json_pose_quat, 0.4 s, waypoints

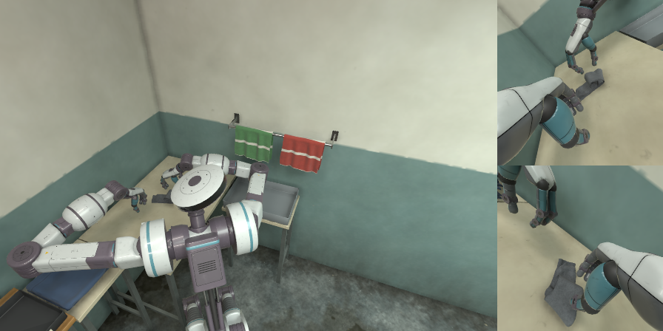R 725 111 898, 4 7 -100, 50 86 8, 45, tips 21 25 153, 30 91 155, 6 90 154. L 576 297 922, 0 0 -100, -89 46 0, 44, tips 22 -26 153, 30 -90 155, 6 -91 154. Base. Camera -735 39 2093, 77 -24 -59, -30 -95 1
{"right": {"position": [0.725, 0.111, 0.898], "rotation": [0.009, 0.259, 0.965, 0.040], "gripper": 0.045, "thumb": [0.021, 0.025, 0.153], "index": [0.030, 0.091, 0.155], "middle": [0.006, 0.090, 0.154]}, "left": {"position": [0.576, 0.297, 0.922], "rotation": [0.001, -0.517, 0.856, 0.000], "gripper": 0.044, "thumb": [0.022, -0.026, 0.153], "index": [0.030, -0.090, 0.155], "middle": [0.006, -0.091, 0.154]}, "base": [0.000, 0.000, 0.000]}

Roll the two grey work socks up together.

{"right": {"position": [0.705, 0.091, 0.872], "rotation": [0.043, 0.332, 0.934, 0.123], "middle": [0.006, 0.091, 0.154]}, "left": {"position": [0.576, 0.297, 0.921], "rotation": [0.001, -0.517, 0.856, 0.001], "thumb": [0.021, -0.026, 0.153], "index": [0.030, -0.091, 0.155]}}
